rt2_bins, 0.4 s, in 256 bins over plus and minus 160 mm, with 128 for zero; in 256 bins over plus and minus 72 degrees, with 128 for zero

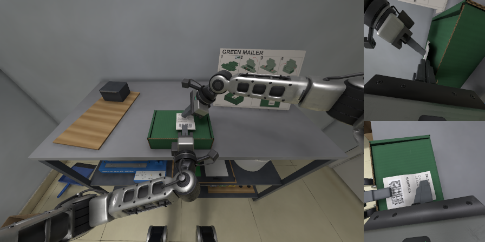R 510 -13 93, 18 53 -83, 98 -1 21, 0. L 425 -11 94, 99 0 -11, -11 0 -99, 0. Base. Head 0 46. Camera 120 0 452, 70 0 -72, 0 -100 0

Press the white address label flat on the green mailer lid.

0 128 128 128 128 128 128 253 126 128 131 128 128 128 224 128 128 128 128 128
